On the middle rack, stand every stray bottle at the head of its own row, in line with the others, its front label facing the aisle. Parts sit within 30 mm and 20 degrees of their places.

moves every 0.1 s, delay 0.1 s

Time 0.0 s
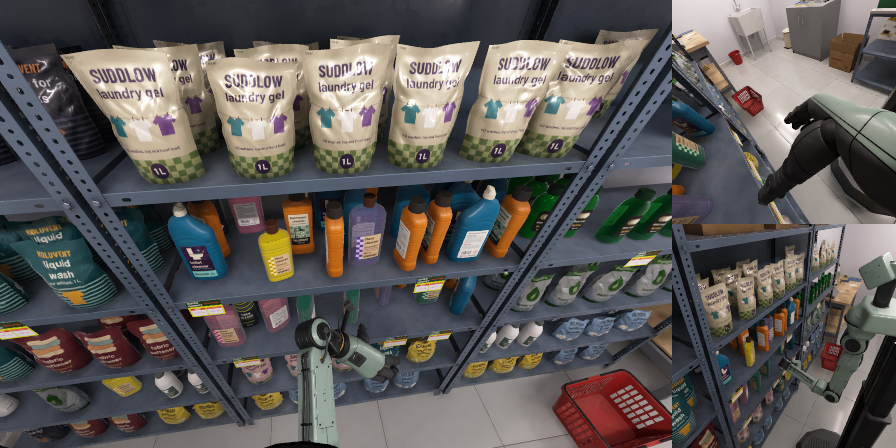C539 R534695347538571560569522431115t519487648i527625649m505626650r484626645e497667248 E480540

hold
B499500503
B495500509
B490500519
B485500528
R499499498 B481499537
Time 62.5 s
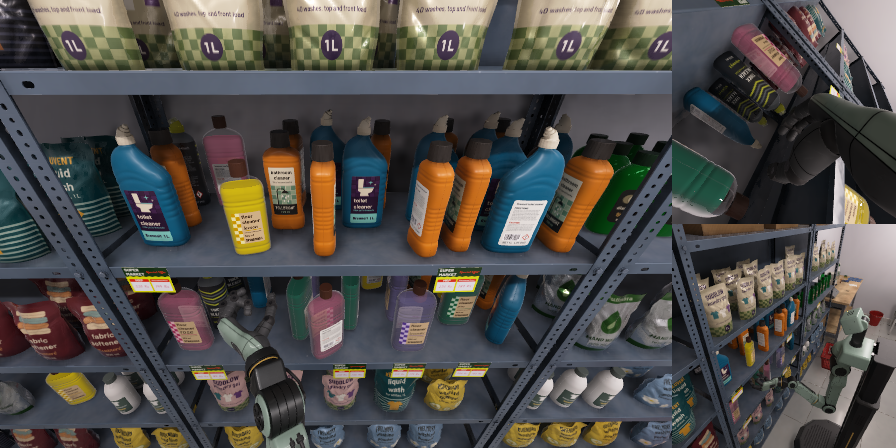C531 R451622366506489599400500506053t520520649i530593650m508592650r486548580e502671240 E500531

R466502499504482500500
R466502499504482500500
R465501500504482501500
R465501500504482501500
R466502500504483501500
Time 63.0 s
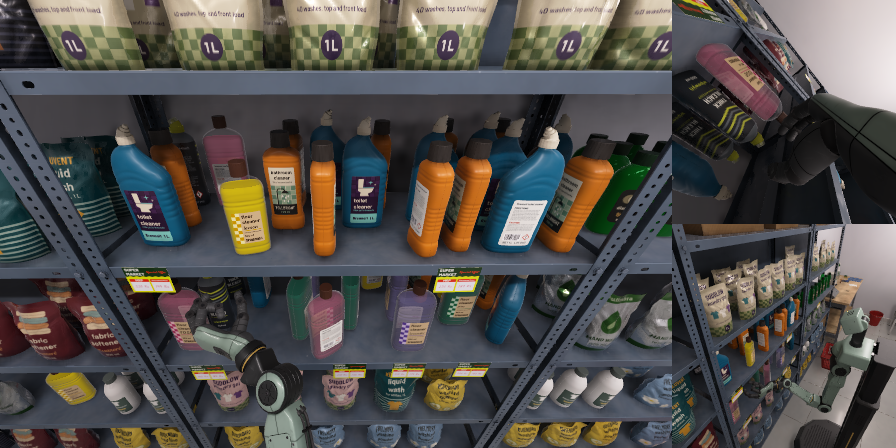C531 R430623366474481595404500473053t520520649i530593650m508592650r486548580e500670248 E500531

R468501500503484501500
R473501500503486501500
R479501500502489501500
R486501500501493501500
R492500501501496500500
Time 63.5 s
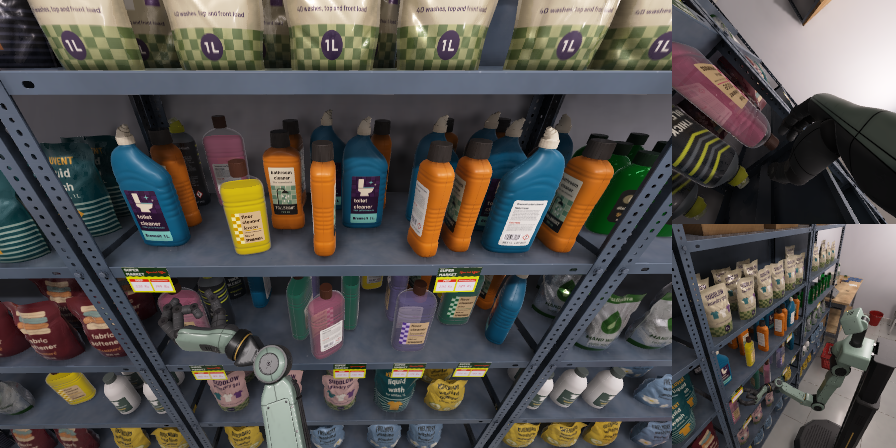C531 R413624365450475583414500448053t520520649i530593650m508592650r486548580e495669259 E500531

R497500500500498500500
hold
hold
hold
R498500501500499500500
R496500502500498500500
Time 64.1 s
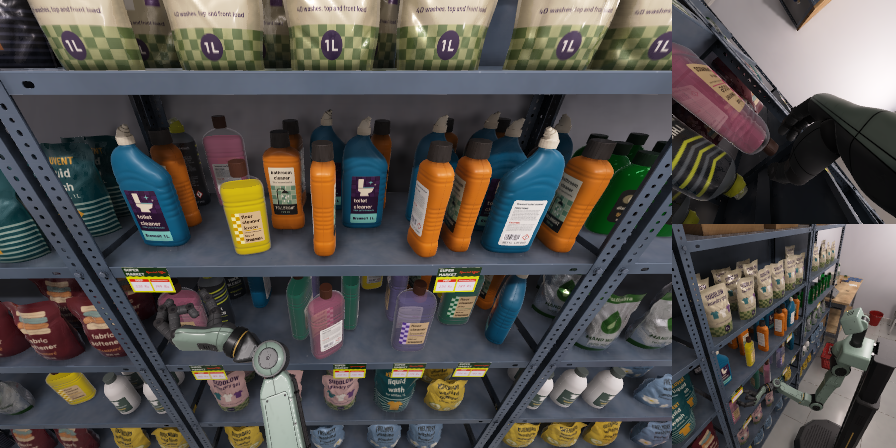C531 R411624365447474581416500445053t520520649i530593650m508592650r486548580e495668261 E500531

R492500503501496500500
R488499506501493501500
R484499510501491501500
R483497514501491500500t500502500i500498500m500498500
R485495515500491500500t500506500i500494500m500494500
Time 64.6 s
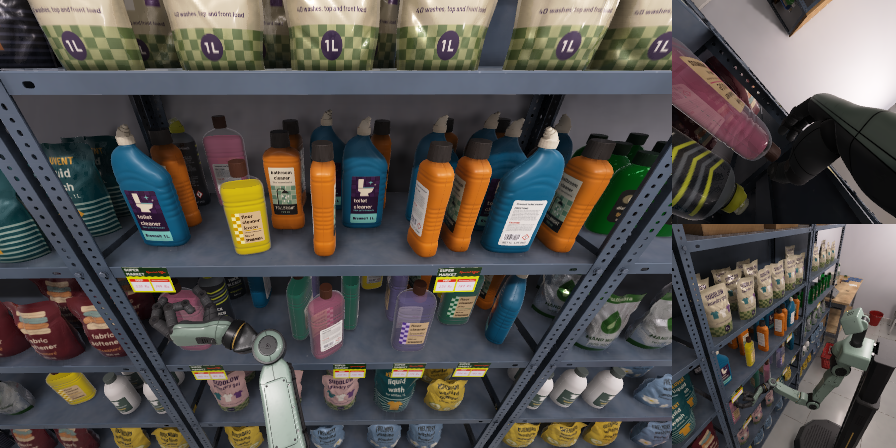C531 R405623368439472575422500437053t520520649i530593650m508592650r486548580e492666269 E500531

R488495514500493500500t500509500i500491500m500491500
R492496510500495500500t500511500i500489500m500489500
R495497505t500512500i500489500m500489500
R498499502500499499500t500510500i500494500m500494500
Rt500500499i500494499m500499499
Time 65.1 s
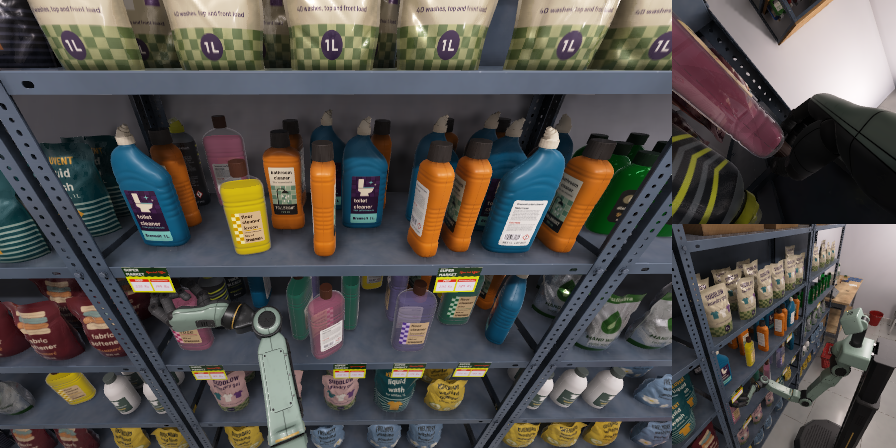C531 R399621374431472567430500428029t520532649i531580650m508580650r486548580e488661280 E500531

Rt500507498i500496499m499496498
Rt501518494i499491497m499490496r500500497
Rt503528491i498487496m499486495r500500496
Rt503530490i498486496m500486495
R500499500i498486495r500500497
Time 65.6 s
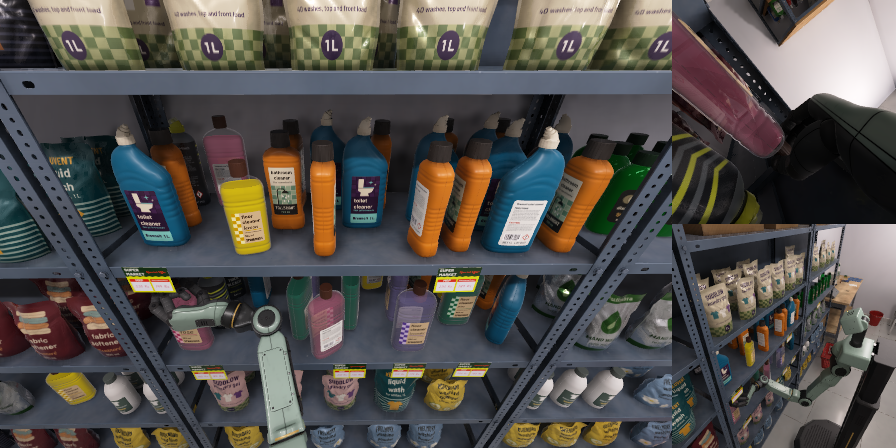C531 R399621374431472567430500428025t519533648i531578650m508578650r486548577e488661281 E500531

R500496500m499486494r500500497
R500493499r500500497
R500491498r500501497
R501489496500499501500i498486496m499487495r500501497
R501491494
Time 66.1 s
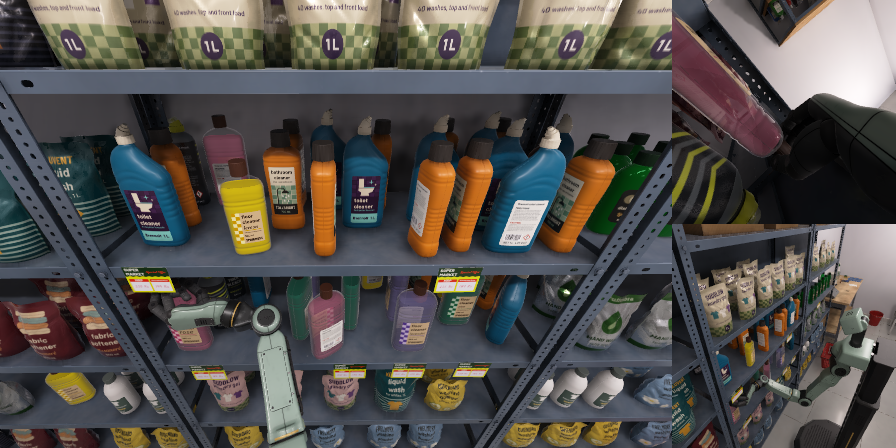C531 R399620373431473567430501428025t521533649i531577650m508577649r486549573e488661280 E500531

R501492493t500529490r500501497
R502495491500499500500
R503496488
R504497484t499529490r500501498
R505497481
